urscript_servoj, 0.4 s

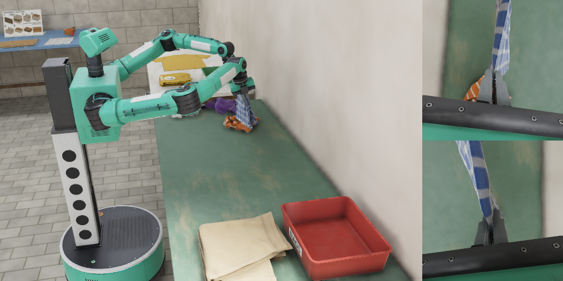R joints 104 25 -92 72 -88 84 -43, 751 -129 247, 26 7 -96, 97 -1 26, 4. L joints 116 17 -111 69 121 -64 -47, 743 19 274, 24 -33 -91, -97 1 -26, 3. Torso joints 548. Base. Camera 289 -1907 968, 14 88 -45, 99 -17 -3
servoj([1.8171, 0.4401, -1.6041, 1.2631, -1.5292, 1.4699, -0.7458]) # right
rq_move(246) # right
servoj([2.0290, 0.2887, -1.9417, 1.2028, 2.1118, -1.1088, -0.8219]) # left
rq_move(248) # left
set_torso([0.548])
set_base([0.000, 0.000, 0.0000])

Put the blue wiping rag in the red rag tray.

servoj([1.8165, 0.4414, -1.6041, 1.2631, -1.5301, 1.4683, -0.7452]) # right
rq_move(255) # right
servoj([2.0283, 0.2867, -1.9418, 1.2003, 2.1117, -1.1096, -0.8236]) # left
rq_move(250) # left
set_base([0.003, -0.030, 0.0000])
